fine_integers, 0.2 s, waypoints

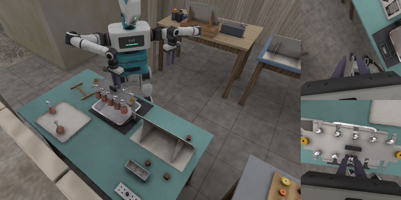R 457 -166 249, 0 0 -100, -76 -65 0, 24. L 341 269 300, 0 0 -100, 33 -94 0, 38. Base. Camera 1490 -151 1091, -70 15 -70, 22 97 -1
45677,-16586,24872,-28546,13103,-51,2357,34102,26917,30050,-30960,-5280,31,3827,0,0,0

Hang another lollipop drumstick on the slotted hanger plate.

45668,-16591,24893,-28504,13204,-53,3857,34097,26920,30049,-30958,-5302,29,3827,4,3,1
